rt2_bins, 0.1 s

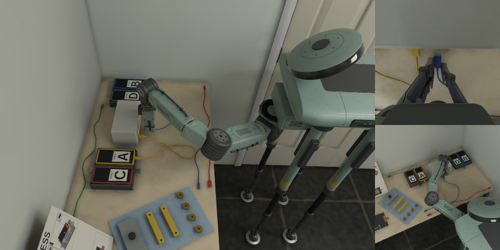R 765 -29 898, 0 0 -100, 0 -100 0, 15. Base. Camera 648 881 1983, -4 -65 -76, -100 0 5

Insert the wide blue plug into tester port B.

0 131 128 128 128 128 128 255 128 128 128
